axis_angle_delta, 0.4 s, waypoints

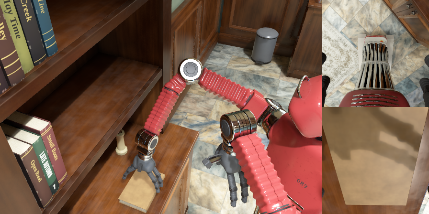R 567 -342 902, 15 10 -98, -71 71 -4, 126, tips 18 -82 142, 18 82 142, -18 82 142, -18 -82 142. L 399 -5 1256, 1 1 -100, 1 -100 -1, 126, tips 18 74 147, 18 -74 147, -18 -74 147, -18 74 147. Camera 787 450 2043, -27 -71 -65, -93 36 0

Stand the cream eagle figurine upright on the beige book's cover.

right position: 0.1 0.0 0.6; rotation: -0.06 1.00 -0.05 0.2; thumb: 0.0 0.0 0.0; index: 0.0 0.0 0.0; middle: 0.0 0.1 0.0; ring: 0.0 0.0 0.0
left position: 0.0 0.0 0.0
